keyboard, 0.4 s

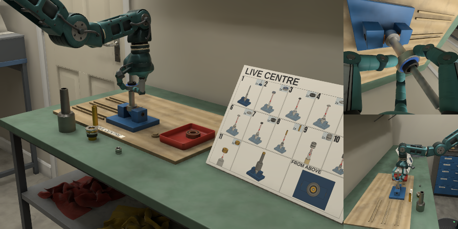R -133 410 1483, -23 85 48, -36 -53 77, 37, tips 0 -14 136, 29 17 153, -29 17 153. Camera 552, 0 32 95, 100 1 0

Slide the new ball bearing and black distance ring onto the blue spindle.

> a5 s4 x15
